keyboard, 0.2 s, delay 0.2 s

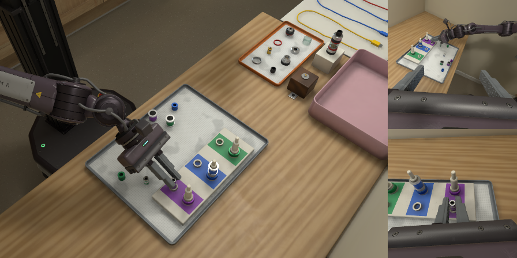R -23 730 383, 65 61 -45, -56 0 -83, 12. L 86 473 822, -47 45 -76, -88 -21 42, 110. Camera 790, 3 81 58, 100 -4 0

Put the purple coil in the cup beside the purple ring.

R> f8 x3
